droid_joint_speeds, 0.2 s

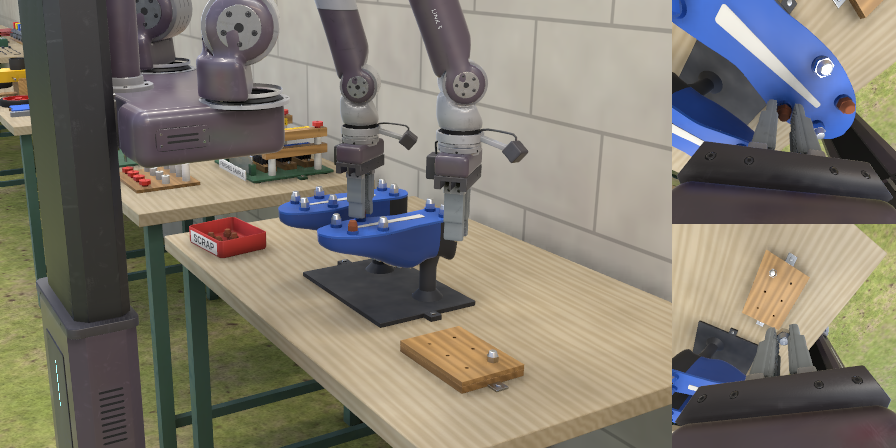R joints 28 7 71 81 0 22 -157, 338 -334 233, 0 0 -100, -78 -63 0, 16. L joints -40 33 48 82 1 17 161, 342 -45 192, 0 -1 -100, -85 -53 0, 21. Torso joints 916. Base. Camera -439 -1363 641, 46 84 -30, 87 -49 -1

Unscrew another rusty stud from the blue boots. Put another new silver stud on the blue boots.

[0.00, 0.00, 0.00, 0.00, 0.00, 0.00, 0.00, 0.87, -0.01, 0.01, -0.01, -0.01, -0.04, 0.01, -0.01, 0.67, 0.000, 0.000, 0.000, 0.00]
